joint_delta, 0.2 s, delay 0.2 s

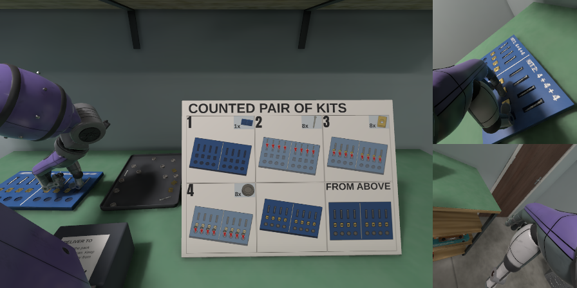R joints -52 63 134 130 106 -79 19, 332 -398 239, 17 0 -98, 98 0 17, 96, tips 15 -12 123, 21 106 124, 4 106 125, -13 107 122. L joints 56 122 -56 103 84 -78 134, 217 651 17, -2 2 -100, 72 -69 -3, 7, tips 17 -30 107, 18 -61 108, 7 -44 66, -10 -41 59. Torso joints 257. Base. Head 45 27. Camera 194 65 369, 63 63 -45, 71 -71 0

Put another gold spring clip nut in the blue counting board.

Rt500500500i500500500m500500500r500500500 L503514570541473504420507t500504500i499494499m500500507r500501506 B500500500
